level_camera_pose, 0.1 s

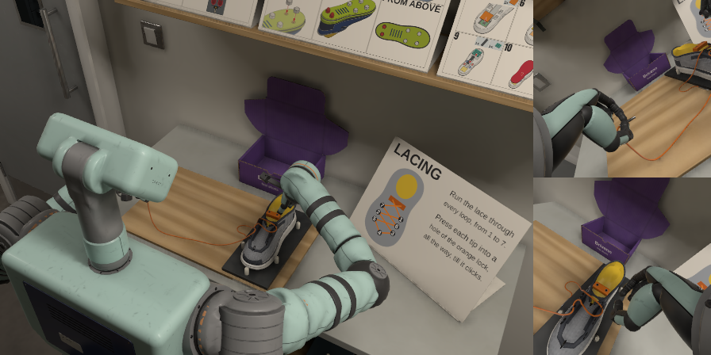R 43 978 1001, -39 92 -2, 46 21 86, 3, tips 15 28 90, 15 51 92, 5 36 63. L -305 993 1070, 31 95 7, -46 22 -86, 0, tips 15 -32 90, 16 -43 92, 6 -38 53. Base. Camera 1150, 0 65 76, 100 0 0
R511745500461592498546521586003t500500500i500500500m500500500 L424748517531595507454522414000t500500500i500500500m500500500 B500500500

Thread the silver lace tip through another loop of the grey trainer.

R503745503460592498546522586003t499500500 L435752516534594506454522414000t501489494i502511492
